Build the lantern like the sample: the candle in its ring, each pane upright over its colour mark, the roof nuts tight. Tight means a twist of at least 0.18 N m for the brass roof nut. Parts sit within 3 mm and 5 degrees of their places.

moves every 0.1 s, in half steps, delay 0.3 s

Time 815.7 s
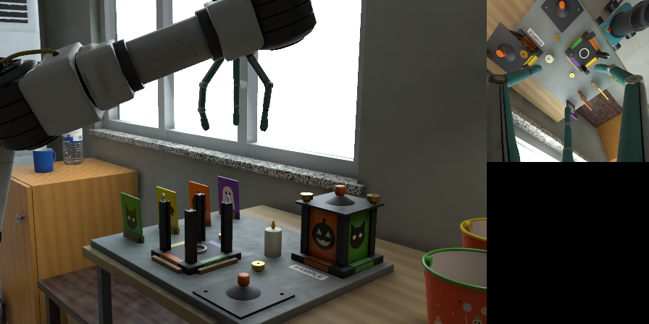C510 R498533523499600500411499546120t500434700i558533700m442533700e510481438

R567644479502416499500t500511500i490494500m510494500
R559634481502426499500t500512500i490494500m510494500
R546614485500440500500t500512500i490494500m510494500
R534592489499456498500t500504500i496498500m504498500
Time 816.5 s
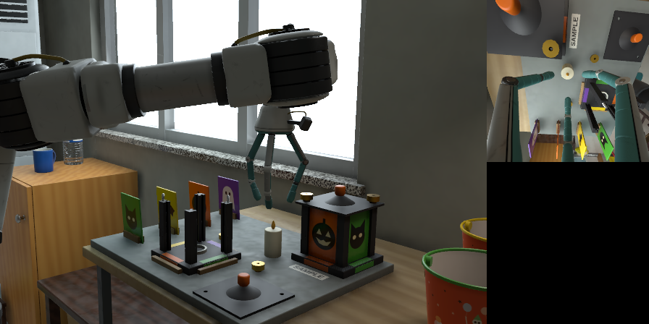C510 R517572518499600500404499472068t500461700i536520700m465520700e516501429

hold
hold
hold
R497498499
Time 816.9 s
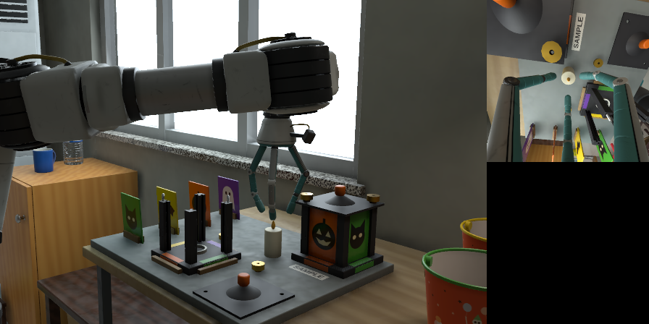C510 R518578517500600500406500467057t500465699i530517699m470517699e516504428

R497500499
R496510499
R494524502
R494542502
R496554501
R497554499
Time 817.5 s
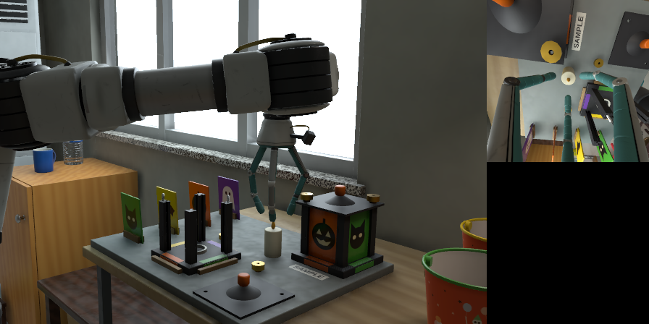C510 R518579517500600500406500467058t500465700i530518700m470518700e516505428

R497546499
R497530499e501510502
hold
hold
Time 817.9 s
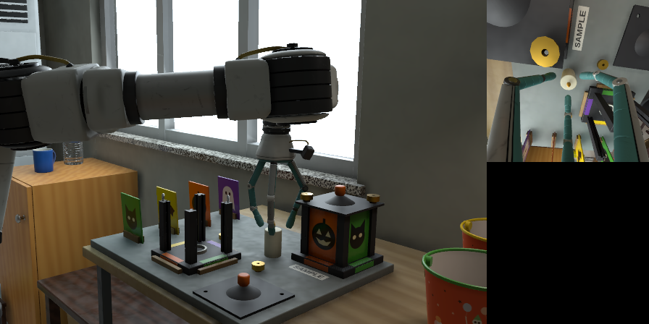C510 R518587518500600500406500467058t500465700i530518700m470518700e516508429

hold
hold
hold
hold
